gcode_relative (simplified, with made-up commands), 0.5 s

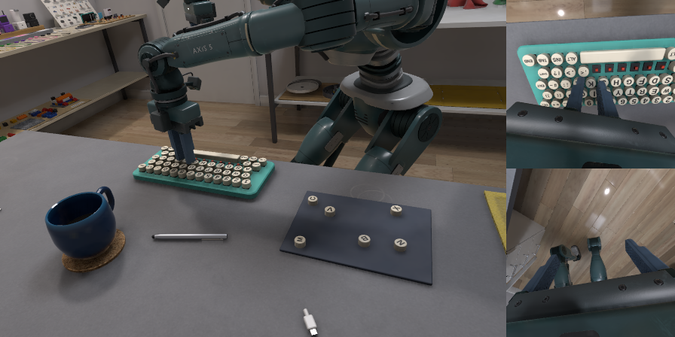R 382 -166 186, 0 0 -100, 0 -100 0, 110. L 549 137 42, -1 1 -100, -45 89 1, 22. Base. Camera 647 794 385, -30 -80 -52, -91 41 -10

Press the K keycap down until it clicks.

T2 G91 G1 X0.0 Y0.0 Z1.0 A0.0 B0.0 C0.0 S0.0
